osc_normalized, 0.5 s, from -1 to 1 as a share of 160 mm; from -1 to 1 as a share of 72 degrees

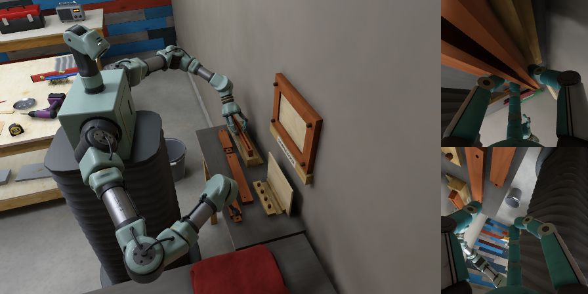R 383 -200 969, -7 64 -76, -99 -11 0, 37, tips 0 -62 147, 7 4 147, -8 4 147. L 528 242 880, 18 -61 -77, 98 18 9, 11, tips 0 30 146, 5 -1 147, -5 -2 147. Base. Camera 366 -965 1841, 5 76 -65, 99 -11 -5

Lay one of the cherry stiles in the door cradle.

[0.000, 0.000, 0.000, 0.000, 0.000, 0.000, 0.49, 0.000, 0.000, 0.000, 0.000, 0.000, 0.000, 0.000, 0.000, 0.000, 0.021, 0.007, -0.048, -0.009, 0.042, 0.000, 0.60, 0.000, 0.000, 0.000, 0.000, 0.000, 0.000, 0.000, 0.000, 0.000, 0.000, 0.000, 0.000]
